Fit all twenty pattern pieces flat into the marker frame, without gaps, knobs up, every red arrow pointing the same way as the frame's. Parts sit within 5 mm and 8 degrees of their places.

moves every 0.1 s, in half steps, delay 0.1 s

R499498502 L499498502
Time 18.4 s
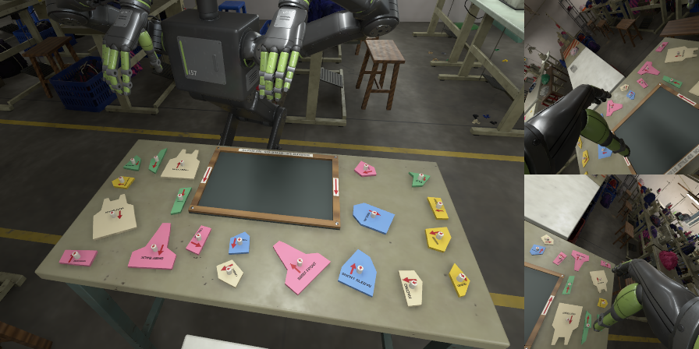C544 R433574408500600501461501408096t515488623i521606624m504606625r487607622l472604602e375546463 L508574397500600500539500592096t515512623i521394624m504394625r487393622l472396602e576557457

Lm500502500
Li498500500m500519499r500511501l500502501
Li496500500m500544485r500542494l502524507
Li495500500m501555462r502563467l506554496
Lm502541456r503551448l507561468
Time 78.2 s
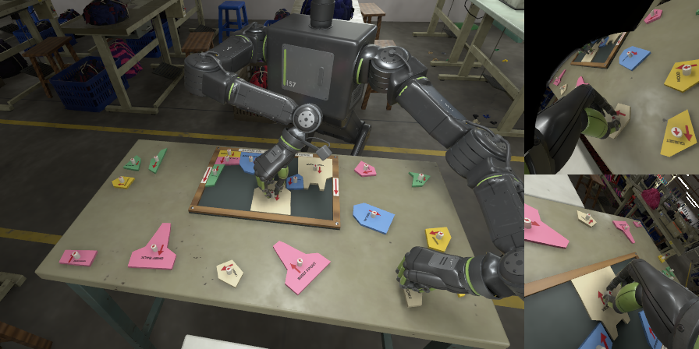C544 R506646384499600502410500456001t515534625i516556626m506544564r490542557l478541552e462582430 L575648320498600502571503430002t515466625i516443627m506457574r490460566l478461559e613604369

Lt501492497i502509496m500500497r500500497l501500497
Lt501490497i501506497
Lt501491497i501505497m500500497r500500497
Lm500500497r500500497l500500498
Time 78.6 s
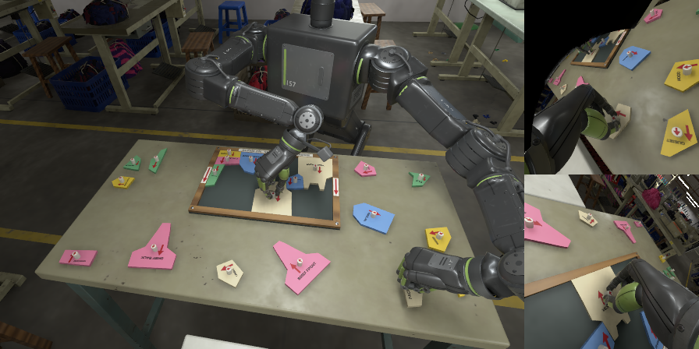C544 R506646384499600502410500456001t515534625i516556626m506544564r490542557l478541552e462585429 L575648320498600502571503430001t515466624i516444626m506456571r490460563l479461556e613604369

Rt502510497i501492498
Li501508497m500500497r500500497l500500498
L501496504
Lm500500497r500499498l500499498
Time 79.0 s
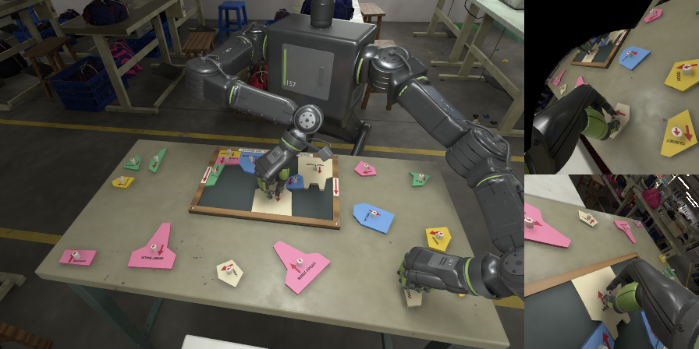C544 R506646384499600502410500456001t515534625i516556626m506544564r490542557l478541552e462585429 L575648320498600502571503430001t515466624i516444626m506456568r490460560l479460554e613604369

hold
hold
R499500502t501505499i501496499 L499478504m500499498r499499499l500499499
R499500502501500498500t500501500i500501500 L494458508500498500500
Rt500498500i500502500 L470446522498488500500
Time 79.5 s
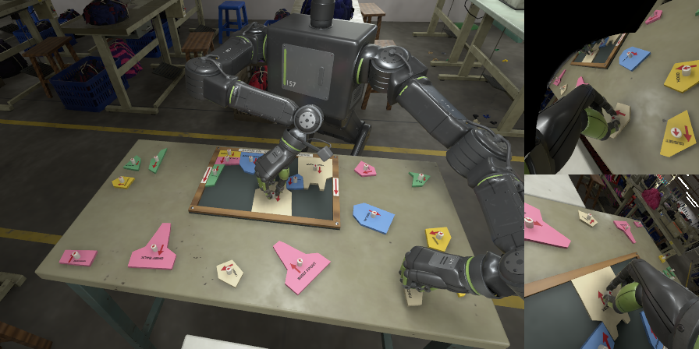C544 R506646384499600502410500456001t515534625i516556626m506544564r490542557l478541552e462585429 L575647320498600503571503430001t515466624i516444625m507456566r490459558l478459553e613603369

R499496502t500496500i499504500 L445444536500480500500
R499478502t500490499i498512499m500500502r500500502l500500502 L421460555502472500500
R491462506500504500500i499511499l500499504 L401482566502464500500e533508517
R469462516500514500500t500497499i499507499m500499507r500499506 L392494572500460500500
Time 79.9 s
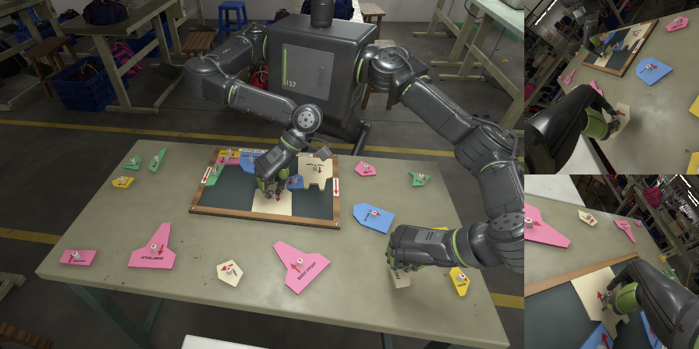C544 R506645384500600502410501456008t515529625i515561626m506544564r490542558l478541553e462584430 L564637327498600502580502440002t515466624i516444625m507455564r490459558l478459552e619603371

R441474527498522500500t500501500i500502500m500500505r500500504l501498504e464472521 L392496572500460500500
R410484537498534500500m500500504r499500504e451446535 L390498573500458500500
R389492544500542500500i500499500m500501503l501499503e448428546 L390500573500458500500
R380496548500546500500r500500502l500500502e445448551 L390500573500460502500
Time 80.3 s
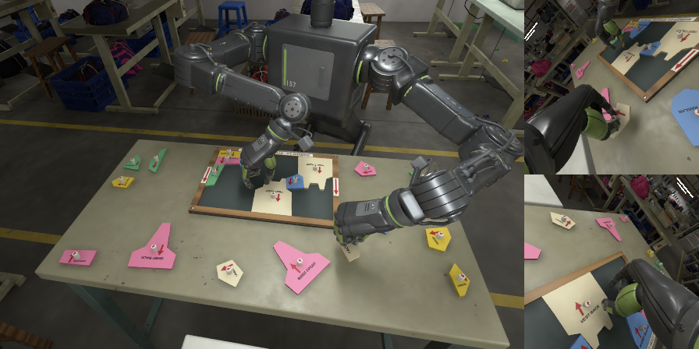C544 R494639388500600501404501472015t515526624i515568626m507544570r490541563l479539558e454576435 L541636342499600501594501467002t515466624i516444625m507455564r490459558l478459552e622605373

R380496548500546500500e446460555 L390500571500460502500
R381498550500546502500m500500502r500499501e454456557 L391500568500460500500
R382498548500546502500r500499501e458466556 L392498570500460500500
R380498548500548502500e452488557 L392500572498460500500
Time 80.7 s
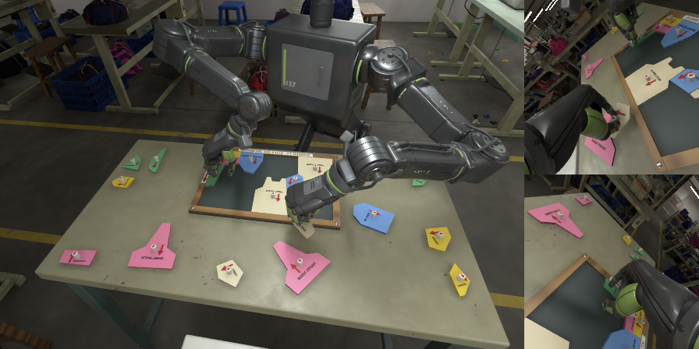C544 R467639398500600501400500506015t515526624i515568625m507544573r490541565l479539559e442565447 L517636357499600500600502496002t515466624i516444625m507455564r490459558l478459552e613607370

R380498548500546502500e450504558 L392500570498460500500
R381498550500546502500e455506559 L392498570500458500500
R379498551500546502500 L392498572500458500500
R379498551500546502500 L392498570498460500500
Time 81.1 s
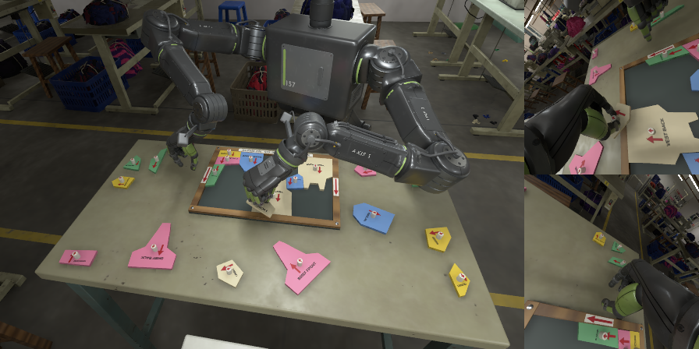C544 R441639408500600501409500541015t515526624i515568625m507544574r490540566l479539560e431564460 L494637372498600500597502526002t515466624i516444625m507455564r490459558l478459552e591610366

R381502550500548502500 L394500570498460500500
R383506550500548502500 L408508562498464500500
R386508549501544504500 L428518549500472500500
R401510541501538504500 L454524530500482500500
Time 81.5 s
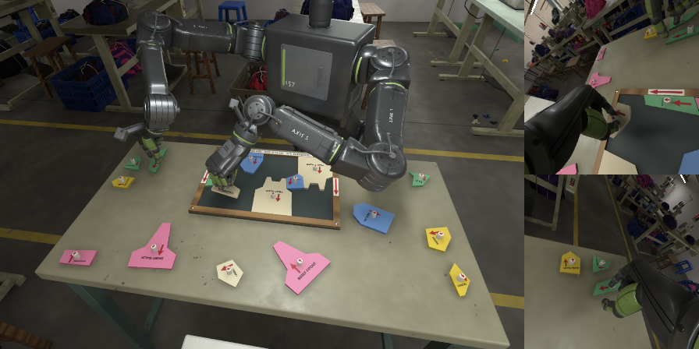C544 R415640418500600501429499570015t515526624i515568625m507544574r490540566l479539560e424568471 L471637387498600499585502552002t515466624i516444625m507455564r490459558l478459552e561611370

R421508532500532502500 L479524515498490500500
R451504520500520502500 L497516505
R478502512500510502500 L502506501500500502500
R493498504500504502500
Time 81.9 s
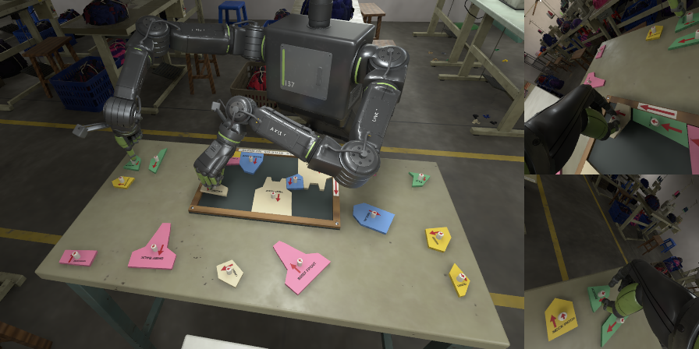C544 R396642425499600502447498585015t515526624i515568625m507544574r490540566l479539560e421572475 L464642391499600498580502560002t515466624i516444625m507455564r490459558l478459552e553613374

hold
hold
hold
R504498501
hold
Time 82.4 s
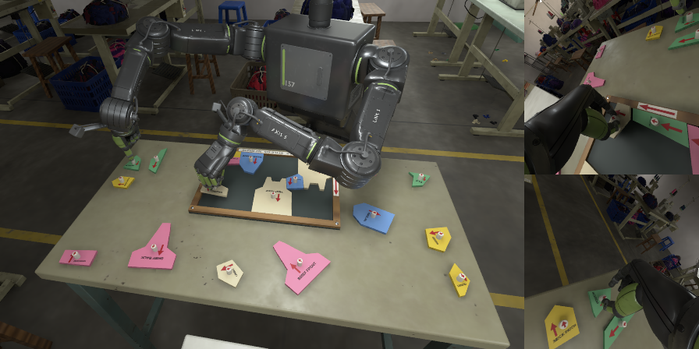C544 R395642426499600502449498586015t515526624i515568625m507544574r490540566l479539560e421572475 L464642391498600499580502560002t515466624i516444625m507455564r490459558l478459552e553614374

L504498499
L506500499
hold
hold
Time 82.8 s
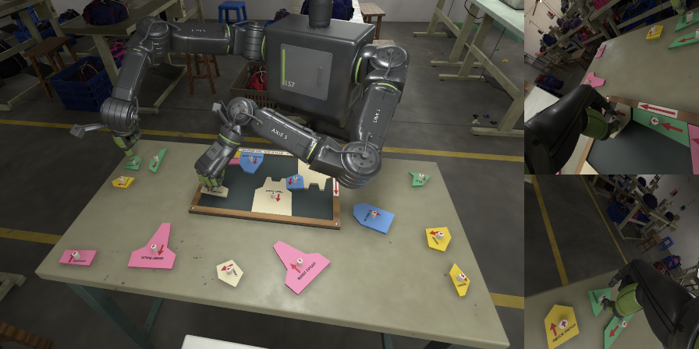C544 R395642426499600502449498586015t515526624i515568625m507544574r490540566l479539560e421572475 L464643391498600499580502560002t515466624i516444625m507455564r490459558l478459552e554614374

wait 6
R506496499
hold
hold
hold
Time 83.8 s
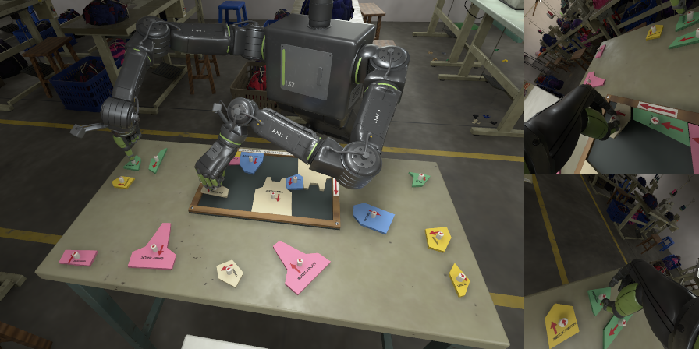C544 R396642426499600502449498586015t515526624i515568625m507544574r490540566l479539560e421572474 L464643391498600499580502560002t515466624i516444625m507455564r490459558l478459552e554614374

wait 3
R506508499t500505500i500495500 L502498501499498496500
R507520496 L500500502498496492500
R505524497t500505500i500495500 L500506502
R502520500t500504500i501494500 L502510500
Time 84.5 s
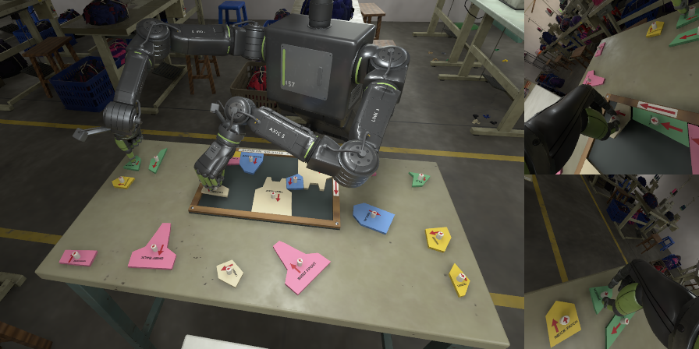C544 R396645425499600502449498586009t515530624i515564626m507544574r490540566l479539560e422573474 L464643391501600498579500561002t515466624i516444625m507455564r490459558l478459552e552613375

R502510501t500504500i501495500 L502510500
R504502501t500504500i501494500 L500508502t502493499i501507498r500499500
Rt500504500i500494500 L499506504
Rt500501499i500498499
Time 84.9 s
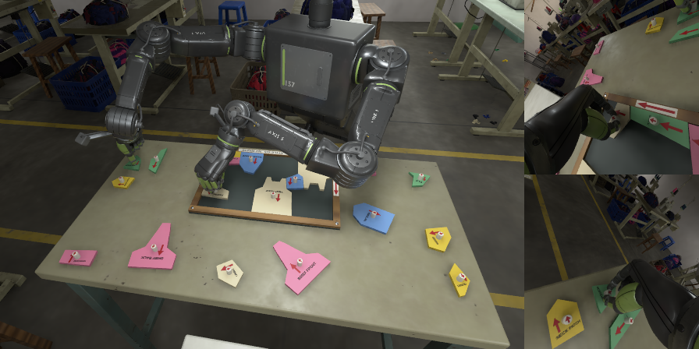C544 R396648425499600502449498586002t515534625i516558626m507544574r490540566l479539560e421575473 L464646391502600498579500561002t515466624i516444626m507455564r490458558l478459552e552614375

Rt501505498i501494497m500500499r500500499l500500499
Rt501508497i501493497m500500497r500500497l501500497
hold
Rm500500497r500500497
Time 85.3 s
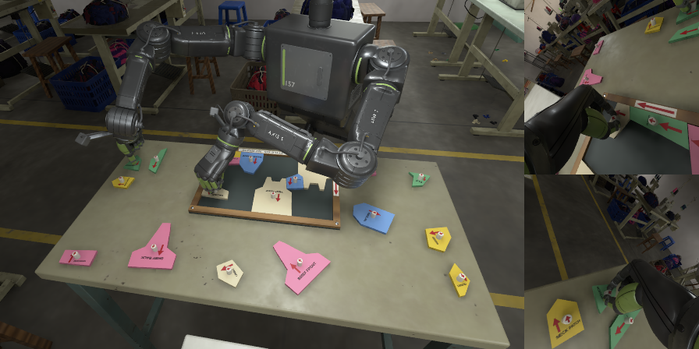C544 R396648425499600502449498586001t515534624i516557625m507544572r490540564l479539558e421575473 L464646391502600498579500561002t515466625i516444626m507455564r490458558l478459552e552615375

Rm500500497r500500497l500500498 Lt501495498i501505498
Rm500500497l500500498 Lt500498499i500502499
R502494500m500500497r500500497l500500498 Lt500501500i500499500
R504480501m500500497l500501498 Lt500503500i499497500
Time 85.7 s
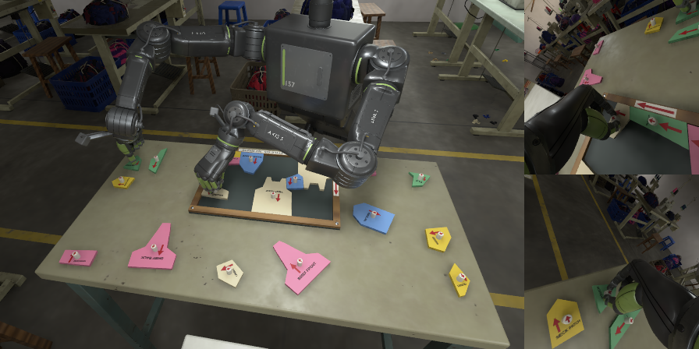C544 R396648425499600502449498586001t515535624i516557625m507544569r490540561l479539555e421575473 L464646391502600498579500561003t515467624i516443626m507455564r490458558l478459552e552615375

R510462500e504476501 L502496500t500505500i499495500
R536448497t500506499m500500497r500501498l500501498 L504478499501500498500t500509500i499489500m500500502r500502503l500501502
R566444492500502500500 L504462493t500505500i499491500m500503505r500502504l501503503
R598460488 L510462467500506502500t500502500i500495500m500501504r501503504l501502505
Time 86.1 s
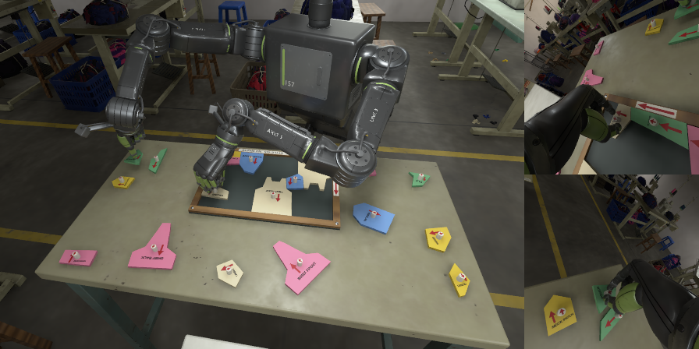C544 R401639424499600502449498586001t515534624i516557625m507544565r490541558l478541553e422570474 L464643391503600498579499561013t515474624i515436626m507455565r490459559l478459553e551614375

R619482483500502500500t500507498r499502499 L520474437500512502500r500502503
R631494482e527476458 L528482405500516502500m500500502r500500502l500500503
R633498481500502498500e535470450 L531490383501522504500m500500502r500500502
R632498484500504498500e535482448 L533496376501524504500m500500502l500500502
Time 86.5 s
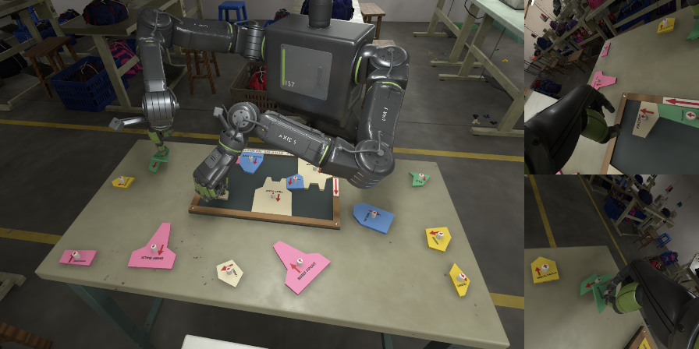C544 R427636421498600502450497587001t515535624i516557625m507544564r490543557l478541552e426565469 L468638375502600498585499553014t515474624i515433626m507457569r490461563l479461558e559610371

R630498484e537492443 L533498376501522504500m500500502r500500502
R630498484e552480436 L533502376499522504500m500500502r500499501
R632498484500502498500e562476433 L533508376499522504500m500500502r500499501
R632498484500504498500e564488435 L529510392501520504500m500500502r500499501
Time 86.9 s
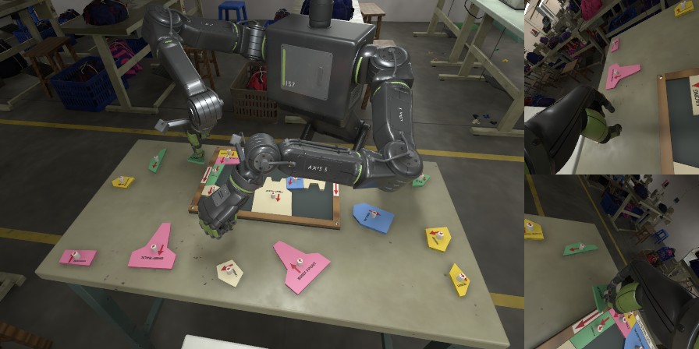C544 R455636418498600502452497587001t515535624i516557625m507544564r490543557l478541552e435561457 L474639347500600499593501538014t515474624i515433626m507457572r490460565l478461559e571609367

R630500484e565500437 L522510416501518504500
R630500484500502498500e571504437 L514506447499512502500m499499502
R629500487500504498500 L508502475
R611510489e559532446 L502498493498502500500
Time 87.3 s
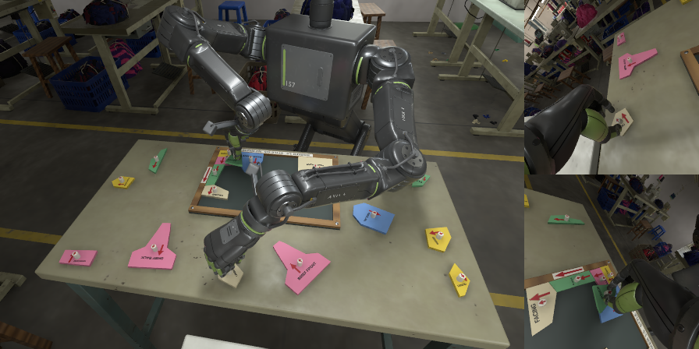C544 R483636415498600502453497588001t515535624i516557625m507544564r490543557l478541552e450559443 L479642331498600500596502527014t515474624i515433626m506457574r490460566l479461559e572607366

R590518490e540556453
R556526494e517562469
R528528497500502498500e504556483
R511518501e494542493
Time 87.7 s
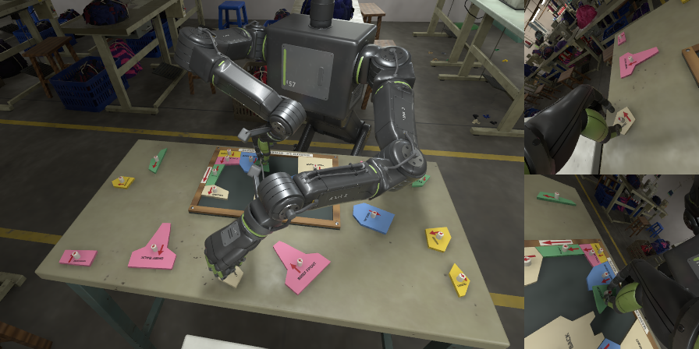C544 R499640413498600502454497589001t515535624i516557625m507544564r490543557l478541552e459568434 L479642330498600500596502527015t515474624i515433626m506456574r490460566l479461559e571607366

R503506503500500498500e493526498
hold
hold
hold
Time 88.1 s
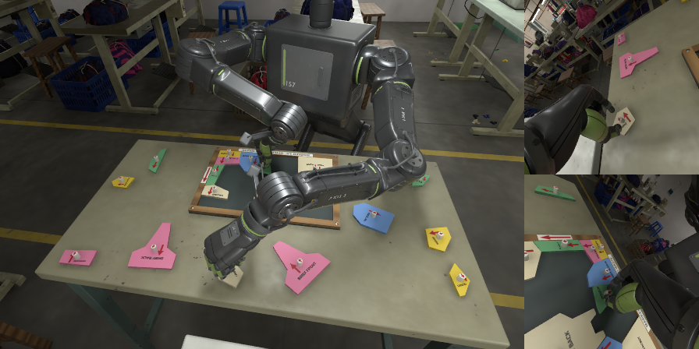C544 R500642413499600502455497589001t515535624i516557625m507544564r490543557l478541552e459574433 L479642330498600499596502527015t515474624i515433626m506456574r490460566l479461559e572607366

hold
hold
R497500503 L497498505
hold
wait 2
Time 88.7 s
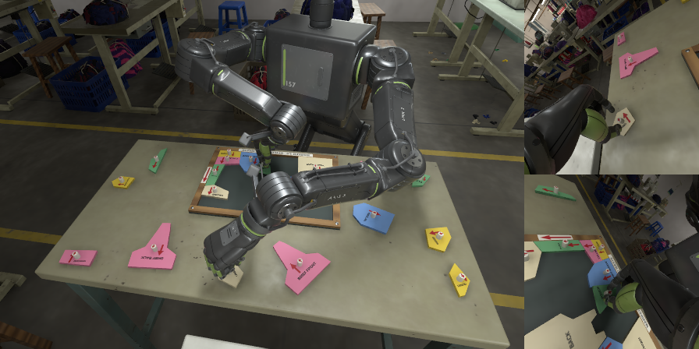C544 R500642413499600502455497589001t515535624i516557625m507544564r490543557l478541552e458574433 L479642331498600499596502527015t515474624i515433626m506456574r490460566l479461559e571607366

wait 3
R501502504500498502500e501510498 L499510502t500495500i500506500
R503504503500496502500e503518495 L499522502
R502508501500496502500e501522496 L499526502t500495500i500506500
R499510502e499526496 L500522502t500496500i500506500
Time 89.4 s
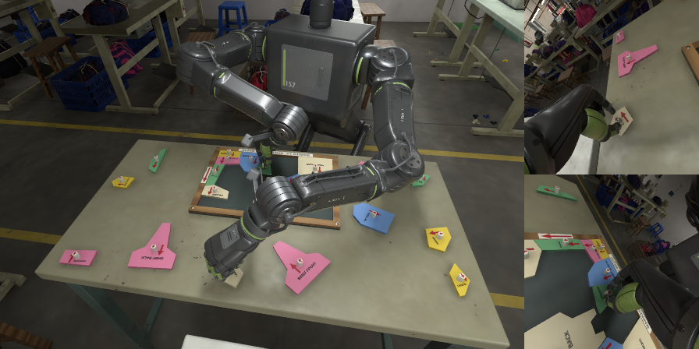C544 R500643413498600503453497588001t515535624i516557625m507544564r490543557l478541552e459576432 L478645330498600499596502527008t515470624i516438626m506456574r490460566l479461559e571609367

R497512503e496522499 L500512502t500496500i500506500
R497508503e492520502 L500504502t500496500i501507500
R499504502498500500500e492522502 Lt500496500i501507500
R499502502e494520501 Lt500496499i501505498m500500499
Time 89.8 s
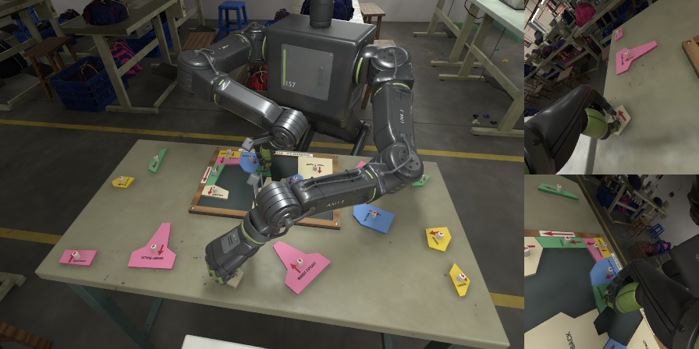C544 R500646413498600503452497588001t515535624i516557625m507544564r490543557l478541552e458581432 L478648330498600499596502527002t515467625i516443627m506456574r490460566l479461559e571610367

Lt500493497i501508496m501500497r500500497l501499498
Lt501492497
Lt501490497i502510497m500500497r500500497l501500497
L499498502t501491498m500500497r500500497l500500498
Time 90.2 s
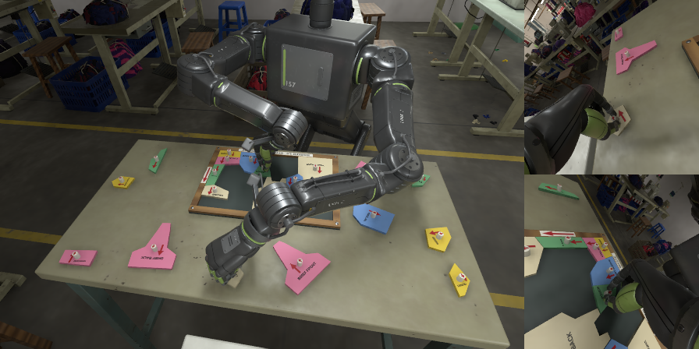C544 R500646413498600502452497588001t515535624i516557625m507544564r490543557l478541552e457583432 L478648330498600499596502527001t515466624i516444625m507456572r490460563l479460557e571610367

Rt501505499i501495499 Lm500500497r500500497l500500498
Rt500502500i500498500
Rt500499500i500501500 Lm500500497r500500497l500499498
Rt500497500i500503500
R499496502498500499500t500495499i499505499
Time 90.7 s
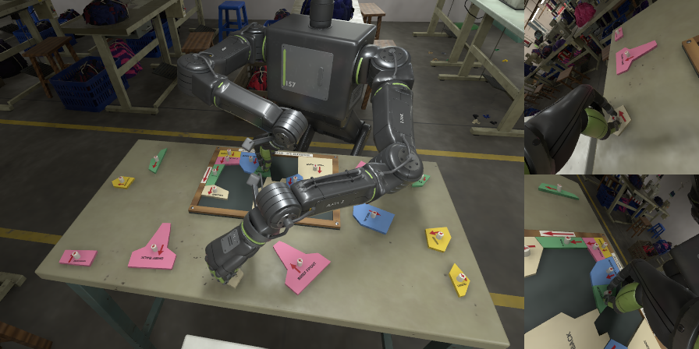C544 R500646413497600502452497588002t515534625i516558626m507544564r490543557l478541552e457583432 L478648330498600499596502527001t515467624i517444626m507456568r490460560l479460555e571610367

R497480503t500492499i499509499m500499504r500500503l500499503e499478502 Lm500500497r500499499l500499498
R491464504500504500500t500494500i499507500m500500504r500498506l500499504e498452507
R469464508500518500500m500500504l500499503e479442522
R439474513500534498500r500500503e452456539 L501496504t502491498r499499499
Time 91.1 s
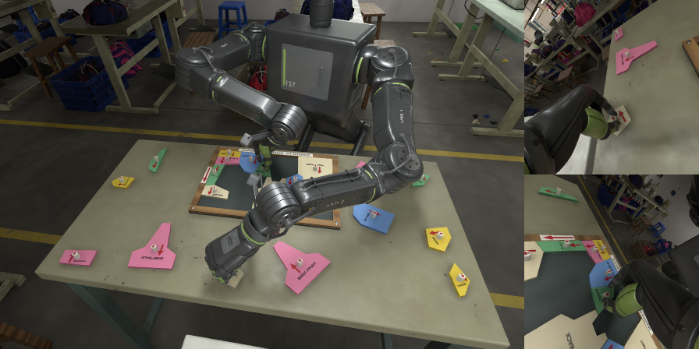C544 R499642413498600502453497588013t515527624i515566625m507544567r490542560l478540555e457578433 L478648330498600499596502527001t515467624i517444626m506456565r490459558l478459552e571610367

R406484519500552498500m499500502r500500502l501500502e425482556 L499478504
R384492523500564500500t500501500m499500502r500500502e418482570 L499460511500496500500
R377498526502568500500e423478579 L496444540500488500500
R379498526500568498500m500500502r500500502l500500502 L497440573500480500500
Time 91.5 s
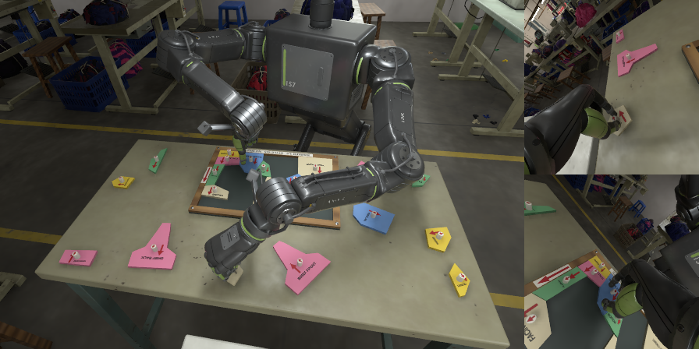C544 R481639416499600502488498599015t515526624i515568626m506544570r490541564l478539557e442571445 L478644331498600500596502528001t515467625i517444626m507456564r490458557l478458552e572609366

R379498526500568500500m500500502 L495458606500468498500
R377498526500568500500m500500502r500499501 L493484631500460498500
R376500524500568500500m500500502l501500501 L492498644500456498500
R378502524500568500500m500500502 L492500644500456498500
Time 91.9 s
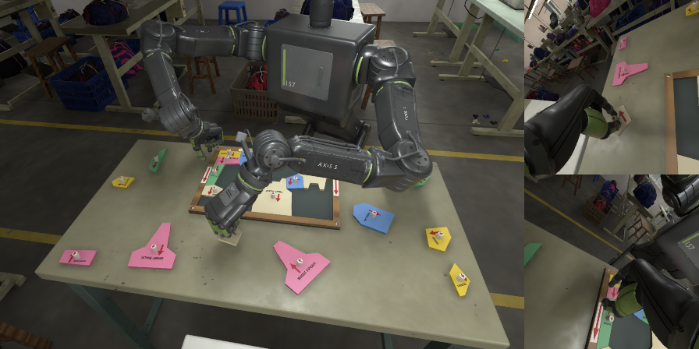C544 R454639421501600502539498592014t515527624i515568626m506543572r490541566l478539559e427571463 L477636352498600498587503548001t515467625i517444626m507456564r490458557l478458552e574608366

R379504526500568500500m500500502e471514559 L492500644501456498500
R383508525500566500500 L492500644501456498500i501508497r500499500
R398510521500558502500 L493498646500456498500e396488536
R418512518500546502500 L494500642500458498500e390454540
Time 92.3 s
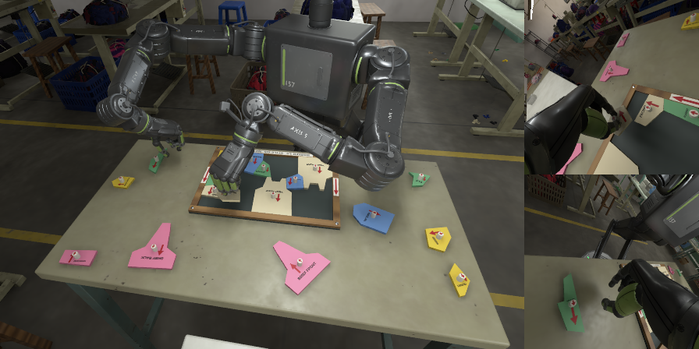C544 R427640425503600501579497561014t515527624i515568626m506543574r490540566l479539560e420575477 L476636383498600498567503574001t515467625i517444626m507456564r490458557l478458552e560611370

R449506511500530502500 L495506623500462498500e399442542
R477502506500516502500 L498516599500468498500e414448544
R494498501 L499524562500480498500e446468532
L500526533501490498500e470478520
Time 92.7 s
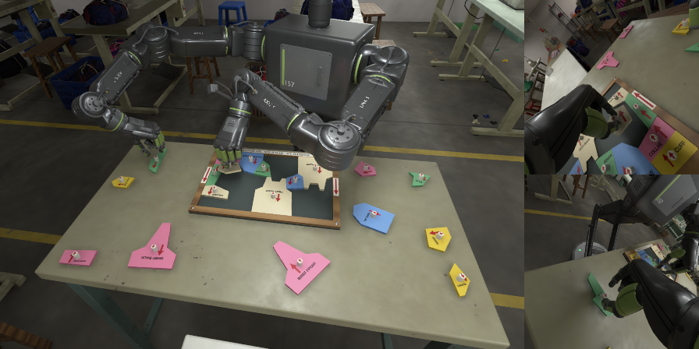C544 R414642428503600501592497539014t515527624i515568626m506543574r490540566l479539560e419578480 L474638409498600497544503590001t515466625i517444626m507456564r490458557l478458552e540601378

L501518512e487482507
R504498499 Le496486501
L502498501500500500500t503491498
hold
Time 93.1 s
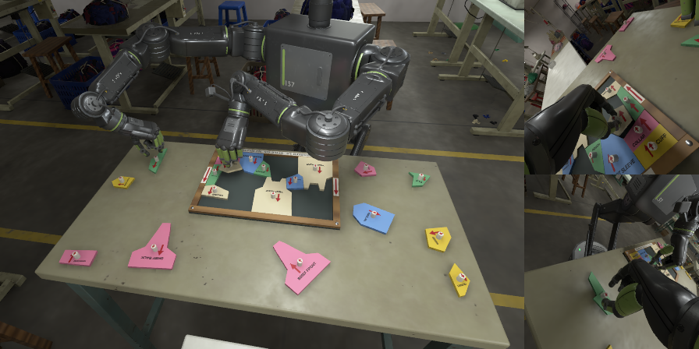C544 R414642428502600501592497539014t515527624i515568626m506543574r490540566l479539560e419577480 L474642414500600498540502592001t515466625i517444626m507456564r490458557l478458552e536597381

hold
hold
hold
R506496499 L506498499
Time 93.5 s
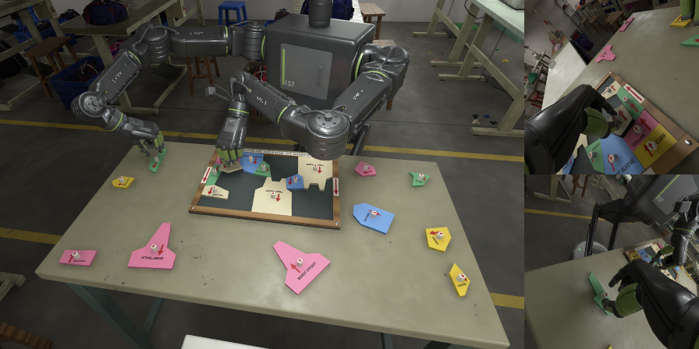C544 R414642428502600501592497539014t515527624i515568626m506543574r490540566l479539560e419577480 L474642414500600497540503592001t517466625i517444626m507456564r490458557l478458552e536597381

Lt501491497
hold
hold
hold
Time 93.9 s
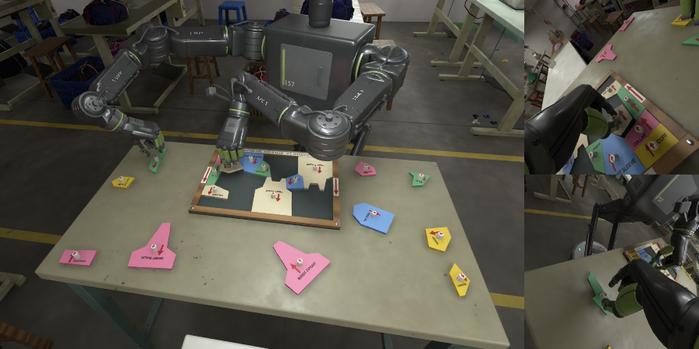C544 R414642427502600501592497539014t515527624i515568626m506543574r490540566l479539560e419577480 L474642414499600498540503592001t517466625i517444626m507456564r490458557l478458552e536597380

hold
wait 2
R504508499t500505500i500494500 L504504501502502501500e505492495
R505518497 L506508500502504501500e505488495
R506522499i500494500 L506510499e505490495
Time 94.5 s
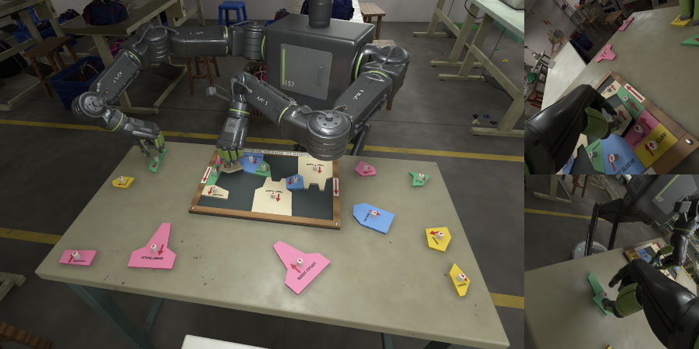C544 R414643427502600501592497539012t515527624i515567626m506543574r490540566l479539560e419578480 L474642414499600498540502592001t517466625i517444626m507456564r490458557l478458552e537596380

R504520499t500504500i501493500 L502510500e498488500
R502512501t500504500i501494500 L501510504t500491498e496484501
R500504502t500504500i501493500 L503508505e495488503
Rt500502500 L503504505
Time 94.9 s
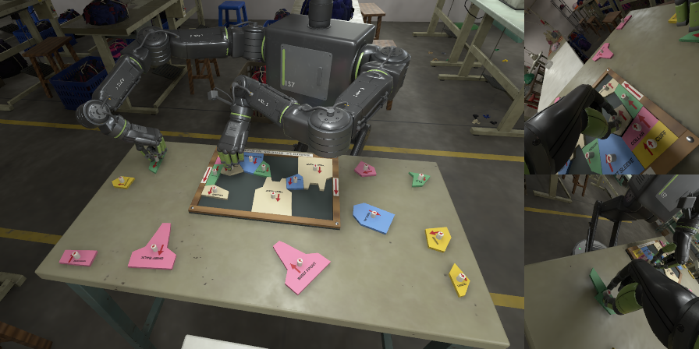C544 R415647427503600501592497539003t515533624i516558626m506543574r490540566l479539560e419580479 L475645414499600499541502591001t517466625i517444626m507456564r490458557l478458552e537594380

Rt501503499i501494498m500500499l500500499 L503502505
Rt501507497i501491496m500500497r500500497l500500497
Ri501493497
Rt501510498i502492498m500500497r500500497
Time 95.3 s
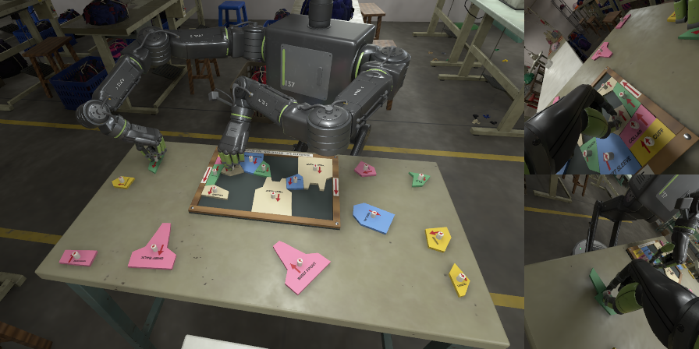C544 R415647427502600501592497539002t515533624i516556626m506543573r490540565l479539559e419580479 L475646415499600499541502591001t516466625i517444626m507456564r490458557l478458552e536593380

Ri501492498m500500497r500500497l501501498
Rt500509498m500500497l501501498 Lt501493498i501507498
L502498501502500500500t500498499i500502499
R504496501t501508498i502491497m500500497r500501497l500500498 Lt500501500i500499500
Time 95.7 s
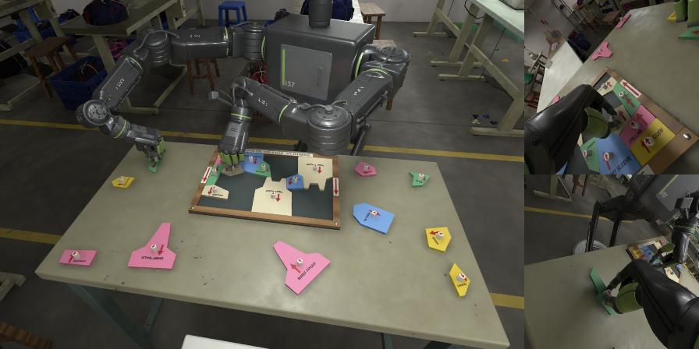C544 R415647427502600501592497539001t515534625i516556626m506543569r490540561l479540555e419580479 L475646415499600499541502591001t516466625i517443626m507456564r490458557l478458552e536593380

R506480500 L502498500t500504500i500497500e501492498
R510462498 L502496500t500505500i500495500e498484500
R534448489498502500500i501491497m500501498r500501498l500501498 L504480499500500500500t500510499i499489499m500501504r500502503l500501502e501480498
R565446480 L509464496500504500500t500506500i499492500m500500504r500502504l501503503e508476492
